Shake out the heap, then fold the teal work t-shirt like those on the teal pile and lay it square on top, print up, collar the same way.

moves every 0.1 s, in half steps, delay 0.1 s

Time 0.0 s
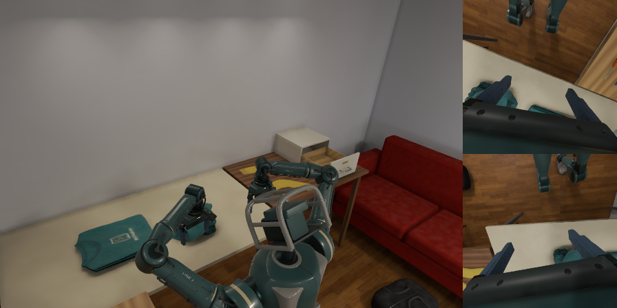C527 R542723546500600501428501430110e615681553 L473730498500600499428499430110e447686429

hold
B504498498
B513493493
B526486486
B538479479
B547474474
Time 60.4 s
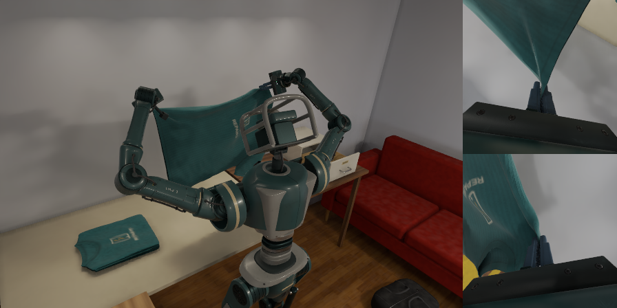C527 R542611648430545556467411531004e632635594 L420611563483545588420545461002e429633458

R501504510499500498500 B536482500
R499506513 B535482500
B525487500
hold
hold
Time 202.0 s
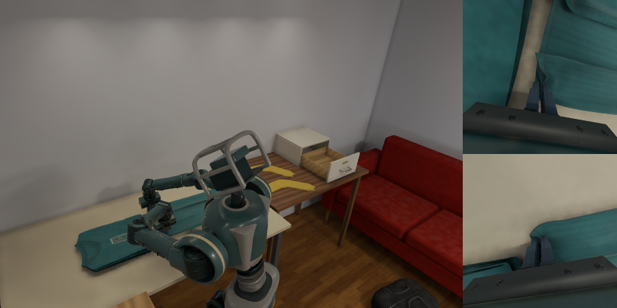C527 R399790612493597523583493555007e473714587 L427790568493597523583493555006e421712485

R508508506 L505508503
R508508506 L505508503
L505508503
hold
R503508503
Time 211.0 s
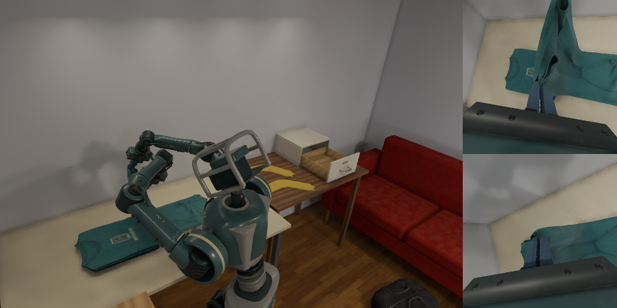C527 R382711601450585517578535552004e483679598 L411711557450585518578535552004e422663474

R543510530499500502500 L543510528499500504500
R546508531499500504500 L545510529
R550510532501502504500 L548510533501502504500
R548510533 L550510532
R545508529501500502500 L545508529501502504500
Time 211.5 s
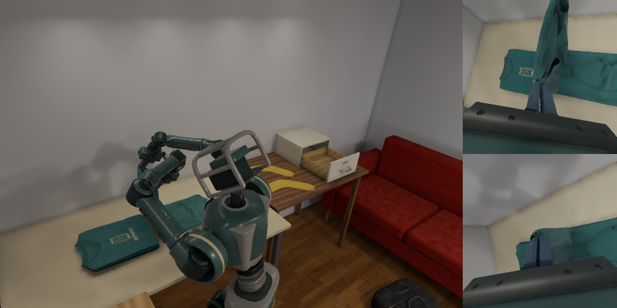C527 R395714610448583518578537551004e497681607 L423714565447583518577538551004e429664484

R540506526499500504500 L540506526
R538506525 L538506525499500502500
R538506525499502502500 L540506525499500502500
R538506525499502502500 L540506525501500504500
R535506524499500504500 L535506524501502504500
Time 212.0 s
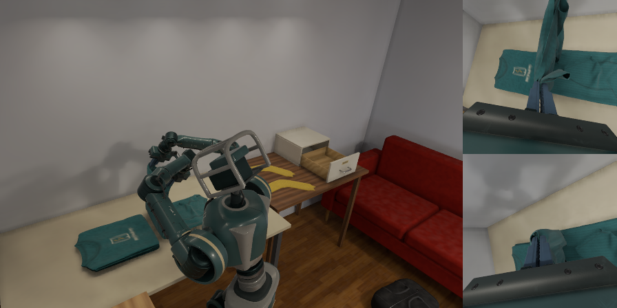C527 R405715616446582518577540550004e509684613 L433715572445582518576540551004e437665492

R521504515 L521504515
R507502504 L507502504
hold
hold
hold
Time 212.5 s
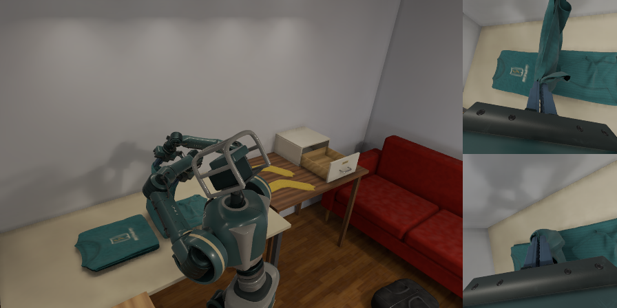C527 R408716618445581518576541550004e512685614 L436716574445581519576541550004e439665494

hold
L501498502
hold
L501500502
hold
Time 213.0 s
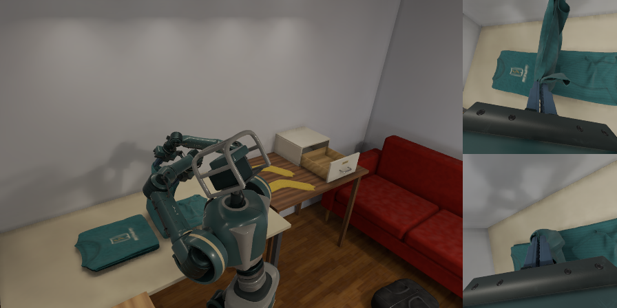C527 R408716618445581518576541550004e512685614 L436716574445581519576541550004e439665494

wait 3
R498500499 L498500499 B500499500
R495500497 L497500497500498500500 B499498499
R493500496 L495500495 B499497498
R490500492 L492498492 B498497498
R487500489 L487498489 B498495498
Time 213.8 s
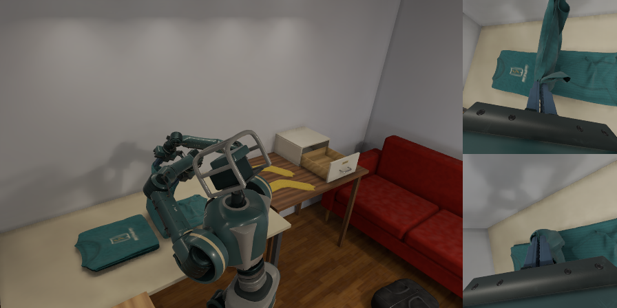C527 R408716618445581518576541550004e512684615 L436716574445581518576541550004e439665494

R484500486500498500500 L484500488500498500500 B497494497
R481498484 L484500486 B497493496
R479500483 L481500484 B496492495
R476500480500498500500 L476500481500498500500 B496491495
R473500476 L476500480 B496490495
